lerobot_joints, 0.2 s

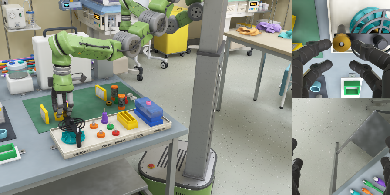R joints 0 -26 72 70 112 157 23, 443 -193 117, 0 0 -100, 1 100 0, 126, tips 18 -74 147, 18 74 147, -18 74 147, -18 -74 147. L joints 65 34 22 52 136 127 27, 327 720 105, 6 7 -100, -74 67 0, 29, tips 18 22 147, 18 -22 147, -18 -22 146, -18 21 146. Torso joints 706. Base. Camera -283 1585 650, 28 -86 -43, -95 -32 3
{"right_j1.pos": -0.4, "right_j2.pos": -26.2, "right_j3.pos": 72.3, "right_j4.pos": 69.9, "right_j5.pos": 112.0, "right_j6.pos": 157.2, "right_j7.pos": 22.8, "right_grip.pos": 100, "right_thumb_x.pos": 18.4, "right_thumb_y.pos": -73.8, "right_thumb_z.pos": 146.7, "right_index_x.pos": 18.4, "right_index_y.pos": 73.6, "right_index_z.pos": 146.7, "right_middle_x.pos": -18.4, "right_middle_y.pos": 73.6, "right_middle_z.pos": 146.7, "right_ring_x.pos": -18.4, "right_ring_y.pos": -73.6, "right_ring_z.pos": 146.7, "left_j1.pos": 65.4, "left_j2.pos": 33.5, "left_j3.pos": 21.6, "left_j4.pos": 51.8, "left_j5.pos": 136.0, "left_j6.pos": 127.5, "left_j7.pos": 27.3, "left_grip.pos": 23, "left_thumb_x.pos": 18.4, "left_thumb_y.pos": 22.2, "left_thumb_z.pos": 146.5, "left_index_x.pos": 18.4, "left_index_y.pos": -22.4, "left_index_z.pos": 146.7, "left_middle_x.pos": -18.4, "left_middle_y.pos": -21.9, "left_middle_z.pos": 146.5, "left_ring_x.pos": -18.4, "left_ring_y.pos": 21.3, "left_ring_z.pos": 146.3, "t1.pos": 705.9, "forward.pos": 0.0, "left.pos": 0.0, "turn_left.pos": 0.0}

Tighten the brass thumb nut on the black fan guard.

{"right_j1.pos": -0.4, "right_j2.pos": -26.2, "right_j3.pos": 72.3, "right_j4.pos": 69.9, "right_j5.pos": 112.0, "right_j6.pos": 157.2, "right_j7.pos": 22.8, "right_grip.pos": 100, "right_thumb_x.pos": 18.4, "right_thumb_y.pos": -73.8, "right_thumb_z.pos": 146.7, "right_index_x.pos": 18.4, "right_index_y.pos": 73.6, "right_index_z.pos": 146.7, "right_middle_x.pos": -18.4, "right_middle_y.pos": 73.6, "right_middle_z.pos": 146.7, "right_ring_x.pos": -18.4, "right_ring_y.pos": -73.6, "right_ring_z.pos": 146.7, "left_j1.pos": 65.1, "left_j2.pos": 34.5, "left_j3.pos": 18.9, "left_j4.pos": 54.2, "left_j5.pos": 133.1, "left_j6.pos": 128.3, "left_j7.pos": 54.5, "left_grip.pos": 23, "left_thumb_x.pos": 18.4, "left_thumb_y.pos": 22.1, "left_thumb_z.pos": 146.5, "left_index_x.pos": 18.4, "left_index_y.pos": -22.6, "left_index_z.pos": 146.7, "left_middle_x.pos": -18.4, "left_middle_y.pos": -21.8, "left_middle_z.pos": 146.5, "left_ring_x.pos": -18.4, "left_ring_y.pos": 20.9, "left_ring_z.pos": 145.8, "t1.pos": 705.9, "forward.pos": 0.0, "left.pos": 0.0, "turn_left.pos": 0.0}
